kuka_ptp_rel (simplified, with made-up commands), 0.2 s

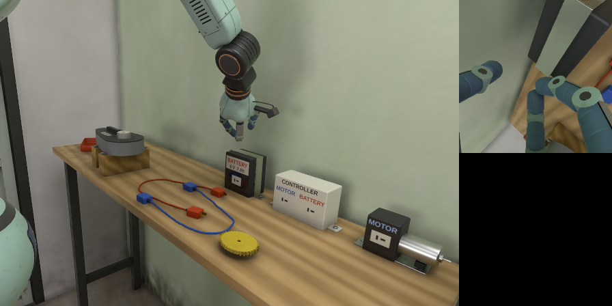R joints 19 30 105 -109 -35 -66, 576 -67 165, 51 36 -78, -86 29 -42, 26, tips 0 -45 147, 7 4 147, -7 4 147. Torso joints 286. Base. Camera -72 -582 335, 74 62 -26, 65 -76 5

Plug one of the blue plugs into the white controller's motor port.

PTP_REL {A1 3.36, A2 4.34, A3 -4.46, A4 -10.12, A5 -11.14, A6 4.69}
GRIP(24.9)
